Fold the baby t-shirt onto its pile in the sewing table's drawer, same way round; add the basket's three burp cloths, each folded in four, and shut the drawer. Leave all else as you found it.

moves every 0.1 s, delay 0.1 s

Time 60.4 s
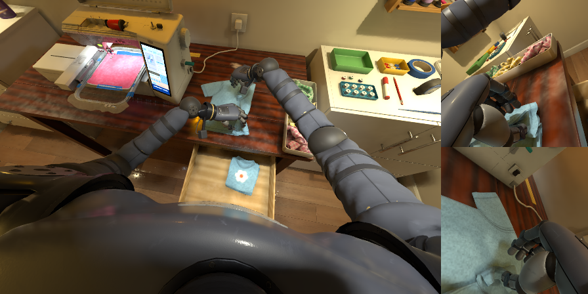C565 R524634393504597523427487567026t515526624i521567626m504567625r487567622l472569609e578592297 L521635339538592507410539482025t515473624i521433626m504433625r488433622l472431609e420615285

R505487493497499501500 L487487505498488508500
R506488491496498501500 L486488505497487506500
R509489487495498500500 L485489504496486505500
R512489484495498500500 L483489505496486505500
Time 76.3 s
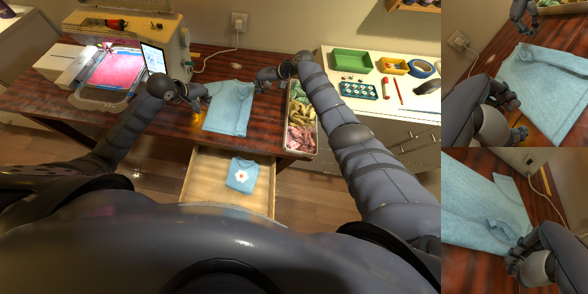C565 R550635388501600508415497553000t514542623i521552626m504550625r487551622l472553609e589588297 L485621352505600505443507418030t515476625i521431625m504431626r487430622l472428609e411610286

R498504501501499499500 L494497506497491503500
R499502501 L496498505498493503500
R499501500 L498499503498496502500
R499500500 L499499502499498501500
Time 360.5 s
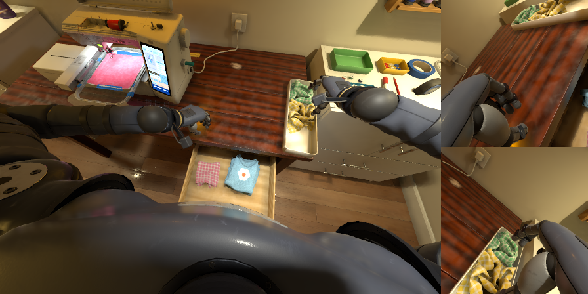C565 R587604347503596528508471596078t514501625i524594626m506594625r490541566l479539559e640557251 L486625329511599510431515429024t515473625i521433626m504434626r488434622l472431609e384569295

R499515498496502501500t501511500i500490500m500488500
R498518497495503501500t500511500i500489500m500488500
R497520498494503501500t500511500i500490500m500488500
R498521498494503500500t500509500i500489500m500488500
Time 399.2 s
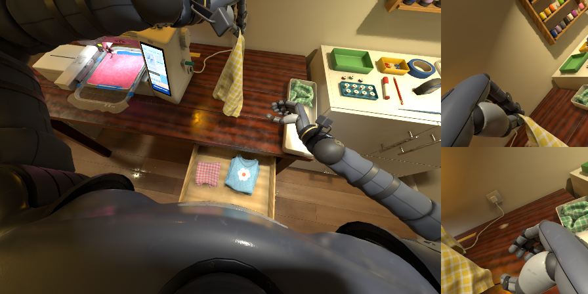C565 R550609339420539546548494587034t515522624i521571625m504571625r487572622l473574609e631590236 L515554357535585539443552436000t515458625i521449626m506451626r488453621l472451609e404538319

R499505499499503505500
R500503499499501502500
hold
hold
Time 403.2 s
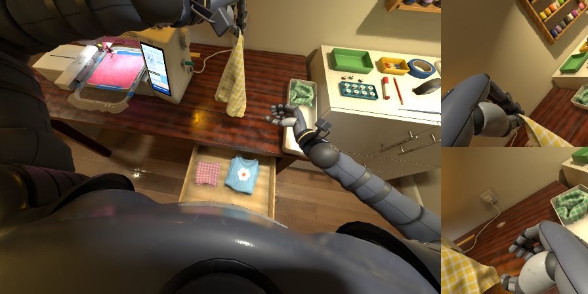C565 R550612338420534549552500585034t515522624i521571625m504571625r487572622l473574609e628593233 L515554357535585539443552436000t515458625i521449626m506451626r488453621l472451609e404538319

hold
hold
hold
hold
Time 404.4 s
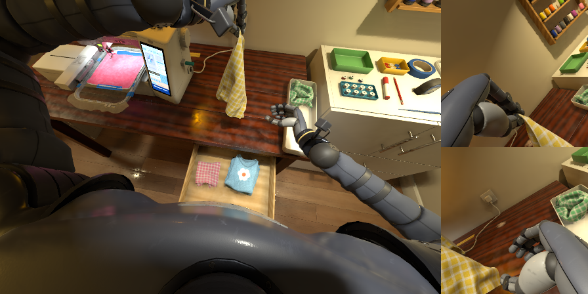C565 R550612338420534549552500585034t515522624i521571625m504571625r487572622l473574609e628593233 L515554357535585539443552436000t515458625i521449626m506451626r488453621l472451609e404538319

hold
hold
hold
hold
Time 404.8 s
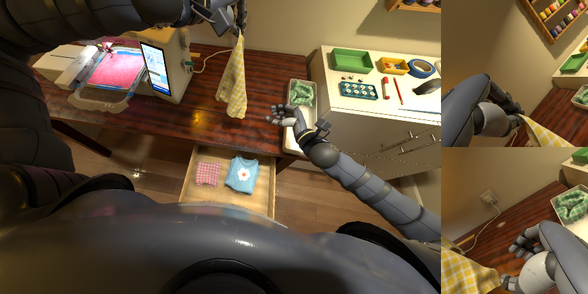C565 R550612338420534549552500585034t515522624i521571625m504571625r487572622l473574609e628593233 L515554357535585539443552436000t515458625i521449626m506451626r488453621l472451609e404538319

hold
hold
hold
hold
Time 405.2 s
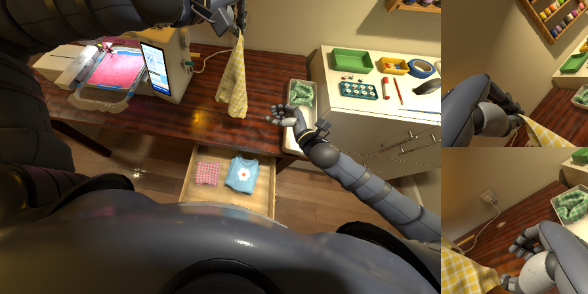C565 R550612338420534549552500585034t515522624i521571625m504571625r487572622l473574609e628593233 L515554357535585539443552436000t515458625i521449626m506451626r488453621l472451609e404538319

hold
hold
hold
hold
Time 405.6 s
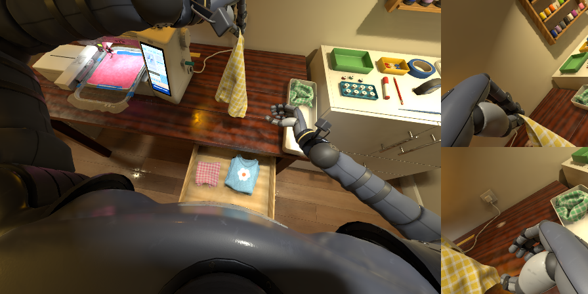C565 R550612338420534549552500585034t515522624i521571625m504571625r487572622l473574609e628593233 L515554357535585539443552436000t515458625i521449626m506451626r488453621l472451609e404538319

R499499500500501500500 L500500500500499500500
R498499499500502500500 L501500500500496500500
R497499498500502500500 L502500501500494500500
R497499498500503500500 L502500501500492500500
R495499498500504500500 L502500501500489500500
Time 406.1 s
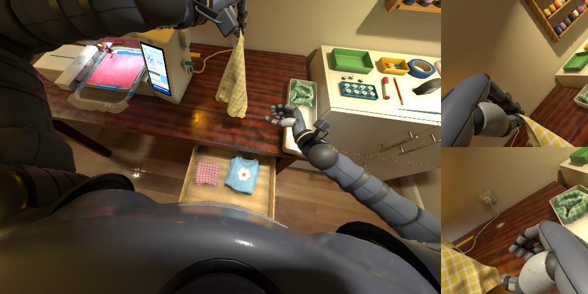C565 R550611338421534550554500584034t515522624i521571625m504571625r487572622l473574609e628595233 L515554358533585540447552433000t515458625i521449626m506451626r488453621l472451609e406538320

R494499498500505500500 L502499501500487500500
R494499497500505500500e493509500 L502500501500487500500e520492509
R494499497500505500500 L503500501500487500500
R494498497500504500500 L503500501500486500500
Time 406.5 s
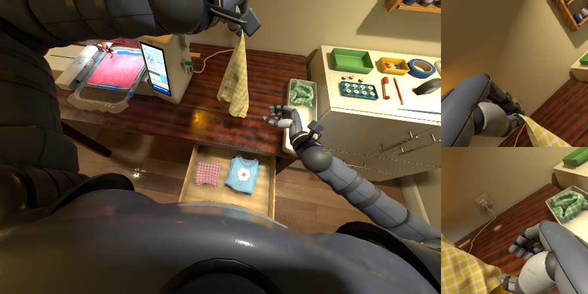C565 R548611337425534556560500580034t515522624i521571625m504571625r487572622l473574609e624599233 L516554358525585545460552424000t515458625i521449626m506451625r488453621l472451609e413536324

R494498497500504500500 L502500502499486501500
R494499497500505500500 L502500502499487501500
R494499497500505500500 L503500502500487500500
R494498498500505500500 L503501501500486500500
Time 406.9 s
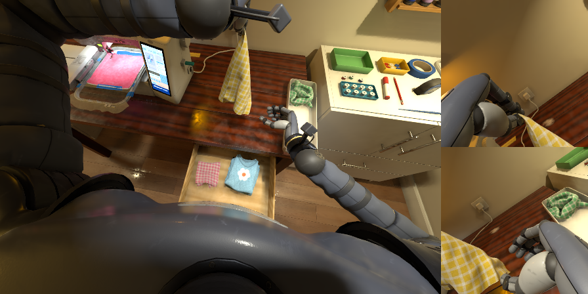C565 R545610336429534561565500576034t515522624i521571625m504571625r487572622l473574609e620604232 L516554359515586549476551417000t515458625i521449626m506452625r488453621l472451609e423534328

R494498498500505500500 L503501502499486500500e525491505
R494499497500505500500 L503500502499487500500
R494499497500505500500 L502499501500487501500
R493498497501505500500 L502501501500487501500e524491502
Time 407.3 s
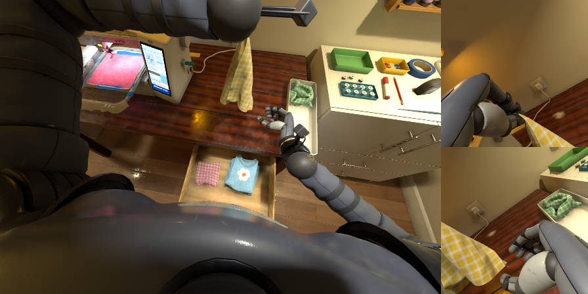C565 R543610335434535566571500571034t515522624i521571625m504571625r487572622l473574609e615609232 L517554360505586550494550414000t516458625i521449626m506452625r488453621l472451609e434531331

R493498497500505500500 L503501502499487500500e523484499
R494499497500505500500 L503500502499486500500e522482498
R495499497500505500500 L503500502500486500500e523482497
R494498497500505500500 L503499502500487500500e522483496
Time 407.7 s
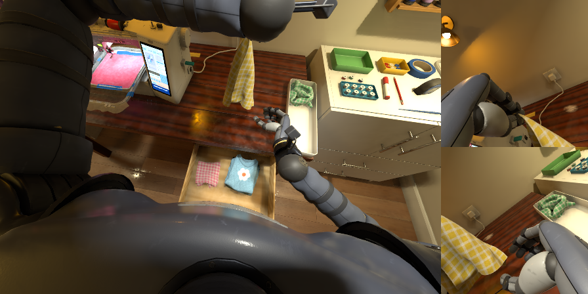C565 R540609334439534571576500565034t515522624i521571625m504571625r487572622l473574609e608614232 L518555361494587549512550414000t516458625i521449626m506452625r488453621l472451609e444525331

R494498498500504500500 L502499502500487500500e522484495
R494499498500504500500 L502500502499487500500e522480492
R494499497500505500500 L503501503499487500500e523476489
R493498497500505500500 L503500502499487500500e523478488
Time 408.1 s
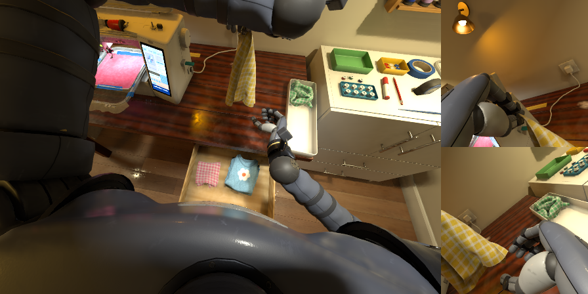C565 R538609333444534576580500559034t515522624i521571625m504571625r487572622l473574609e602618232 L518555362485587547529549418000t516458625i521449626m506453625r488453621l472451609e454517328

R494498497500505500500 L503499502500487500500e522482489
R494499497500505500500 L502500502500486500500e524485489
R493499498500505500500 L502500502499486500500e524486488
R494499498500505500500 L503500503499487500500e523489488
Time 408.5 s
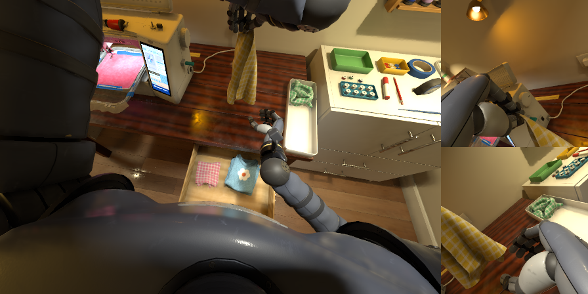C565 R535608332450534580585500553034t515522624i521571625m504571625r487572622l473574609e595621232 L519555363475587542546549426000t516458625i521449626m506453625r488453621l472451609e464509323

R494498498500504500500 L502500503500487500500e523491488
R493498497500504500500 L502500502500487500500e523493488
R494499497500505500500 L502500502499487500500e522495489
R495499498500504500500 L502500502499489500500e520497490
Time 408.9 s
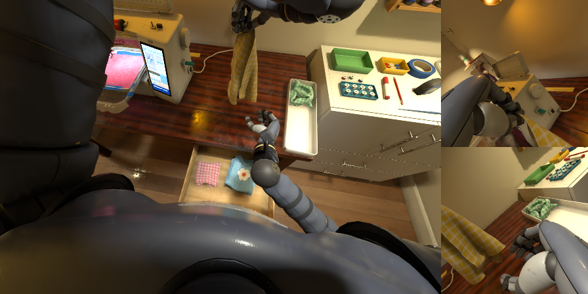C565 R533607331456534583588500547034t515522624i521571625m504571625r487572622l473574609e587624232 L520555364467587536560549436000t516458625i521449626m506453625r488453621l472451609e474505318

R495499499500503500500 L502500502500491500500e516498491
R496499499500503500500 L501500502500493500500
R498500499500502500500 L500499501500495500500e508500496
L500500500e505498496
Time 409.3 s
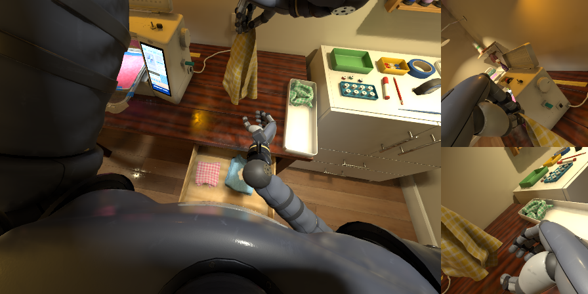C565 R531607330461534585591500542034t515522624i521571625m504571625r487572622l473574609e582626232 L520555365462588530569548446000t517457625i521448626m506453624r488453621l472451609e482504315

hold
hold
hold
hold
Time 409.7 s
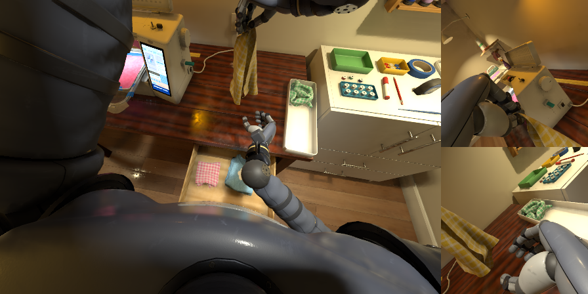C565 R531607330461534586591500541034t515522624i521571625m504571625r487572622l473574609e581626232 L521555365462588529570548447000t517457625i521448626m506453624r488453621l472451609e483504314

hold
hold
hold
hold
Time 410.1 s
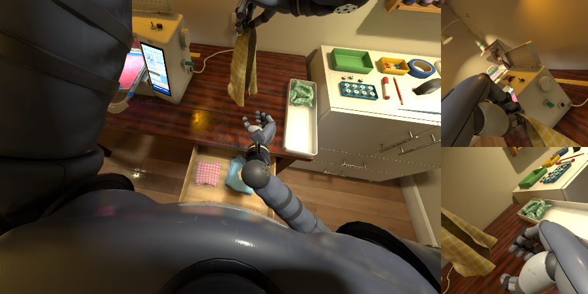C565 R531607330461534586591500541034t515522624i521571625m504571625r487572622l473574609e581626232 L521555365462588529570548447000t517457625i521448626m506453624r488453621l472451609e483504314

hold
hold
hold
hold
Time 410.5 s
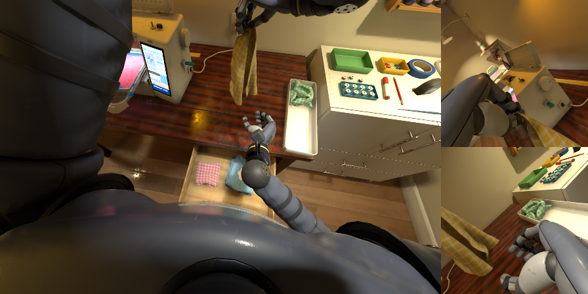C565 R531607330461534586591500541034t515522624i521571625m504571625r487572622l473574609e582626232 L521555365462588529570548447000t517457625i521448626m506453624r488453621l472451609e483504314

hold
hold
hold
hold
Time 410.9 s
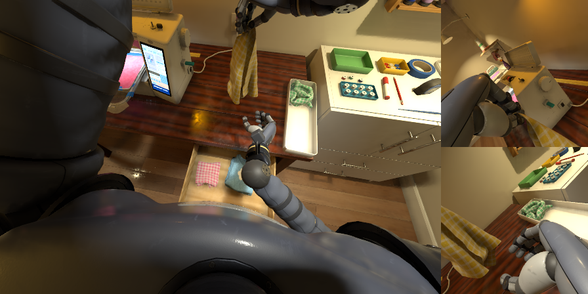C565 R531607330461534586591500541034t515522624i521571625m504571625r487572622l473574609e581626232 L521555365462588529570548447000t517457625i521448626m506453624r488453621l472451609e483504314

hold
hold
hold
hold
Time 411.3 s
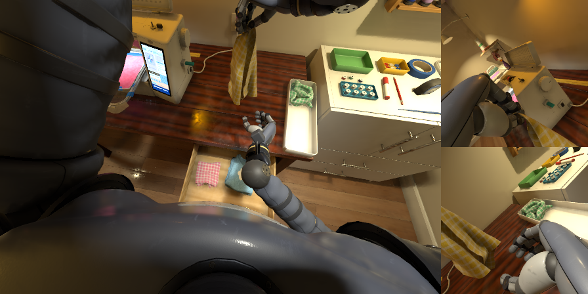C565 R531607330461534586591500541034t515522624i521571625m504571625r487572622l473574609e581626232 L521555365462588529570548447000t517457625i521448626m506453624r488453621l472451609e483504314

hold
hold
hold
hold
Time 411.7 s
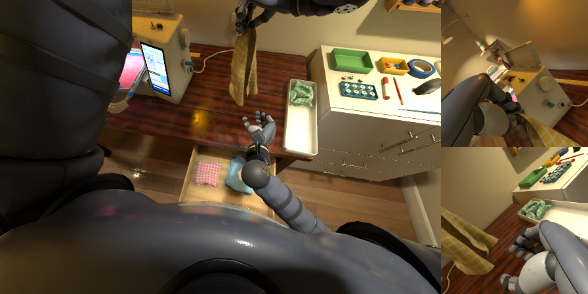C565 R531607330461534586591500541034t515522624i521571625m504571625r487572622l473574609e581626232 L521555365462588529570548447000t517457625i521448626m506453624r488453621l472451609e483504314

hold
hold
hold
hold
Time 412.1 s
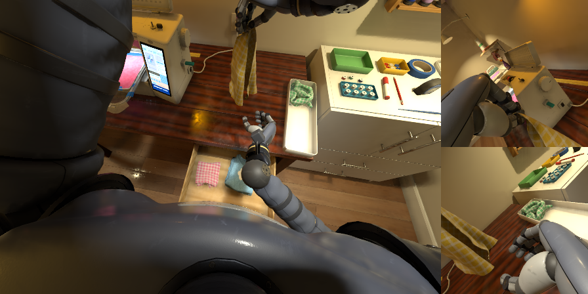C565 R531607330461534586591500541034t515522624i521571625m504571625r487572622l473574609e581626232 L521555365462588529570548447000t517457625i521448626m506453624r488453621l472451609e483504314

hold
hold
hold
hold
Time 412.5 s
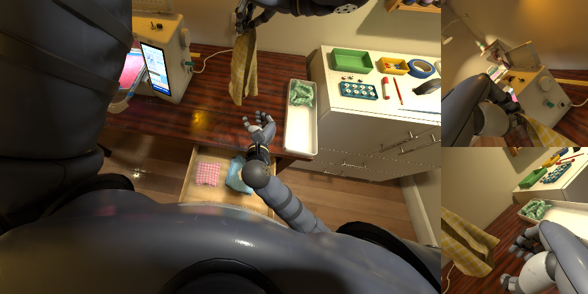C565 R531607330461534586591500541034t515522624i521571625m504571625r487572622l473574609e581626232 L521555365462588529570548447000t517457625i521448626m506453624r488453621l472451609e483504314

hold
hold
hold
hold
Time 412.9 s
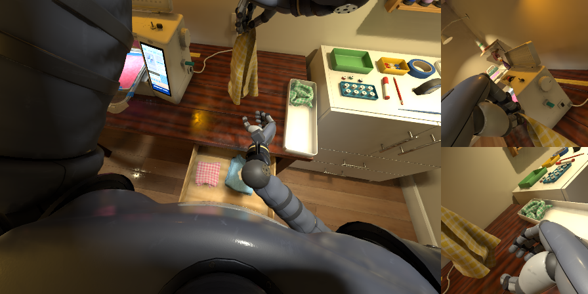C565 R531607330461534586591500541034t515522624i521571625m504571625r487572622l473574609e581626232 L521555365462588529570548447000t517457625i521448626m506453624r488453621l472451609e483504314

hold
hold
hold
hold
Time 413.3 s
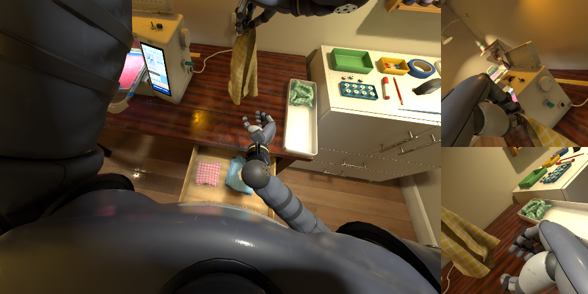C565 R531607330461534586591500541034t515522624i521571625m504571625r487572622l473574609e581626232 L521555365462588529570548447000t517457625i521448626m506453624r488453621l472451609e483504314

hold
hold
hold
hold
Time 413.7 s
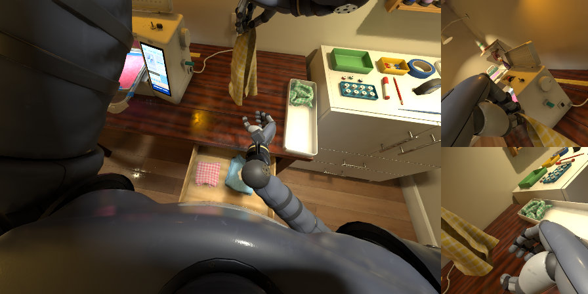C565 R531607330461534586591500541034t515522624i521571625m504571625r487572622l473574609e581626232 L521555365462588529570548447000t517457625i521448626m506453624r488453621l472451609e483504314

hold
hold
hold
hold
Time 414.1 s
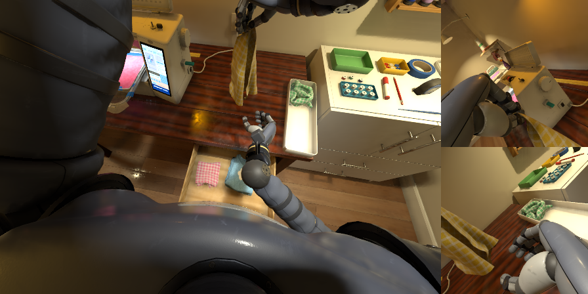C565 R531607330461534586591500541034t515522624i521571625m504571625r487572622l473574609e581626232 L521555365462588529570548447000t517457625i521448626m506453624r488453621l472451609e483504314

hold
hold
hold
hold
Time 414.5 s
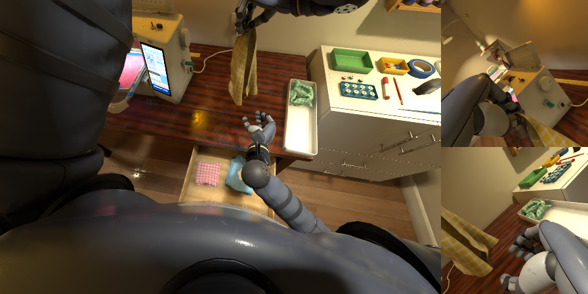C565 R531607330461534586591500541034t515522624i521571625m504571625r487572622l473574609e581626232 L521555365462588529570548447000t517457625i521448626m506453624r488453621l472451609e483504314

hold
hold
hold
hold
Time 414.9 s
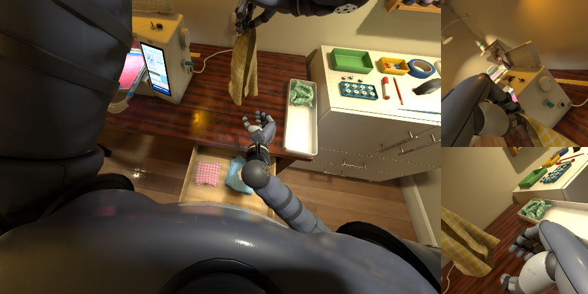C565 R531607330461534586591500541034t515522624i521571625m504571625r487572622l473574609e581626232 L521555365462588529570548447000t517457625i521448626m506453624r488453621l472451609e483504314

hold
hold
Rt500501500i500501501m500499500r500499500l500499500
R499500503500501500500t500505500i500497501m500495500r500495500l500495500
R500500506i500496500
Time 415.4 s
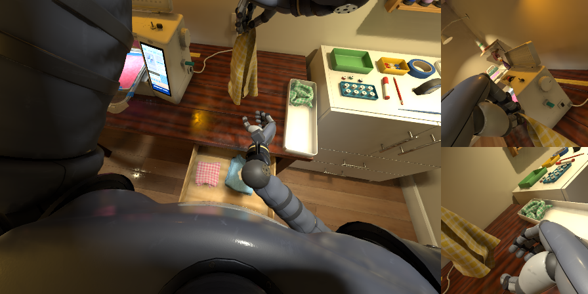C565 R531607330461534586591500541034t515523624i521572626m504571625r487571622l473573609e581626232 L521555365462588529570548447000t517457625i521448626m506453624r488453621l472451609e483504314

R500499509500502500500i500497499m500499499
R500499512500502500500t501513497i500493498m500497499
R499500515500503500500t500503499i500498500m500499500e493501514
R499501517500504500500t501509497i500495499m500496499e491501517
